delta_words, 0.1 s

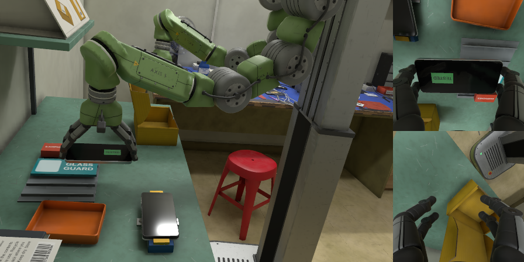R -109 367 1282, -3 98 -19, 83 -8 -56, 84, tips 19 -50 146, 18 50 147, -18 49 147, -18 -50 147. L -187 393 746, -5 99 15, -98 -2 -22, 126, tips 19 83 141, 18 -83 141, -18 -83 141, -18 83 141. Base. Camera 1336, 5 38 92, 99 -13 0

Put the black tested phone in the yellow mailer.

R left 1 tipaway 0 open 1t500500500i500500500m500500500r500500500 L right 31 up 6 away 30 tipnear 2 ccw 10 tipright 2t500485506i500521507m500521507r500478508 B500500500
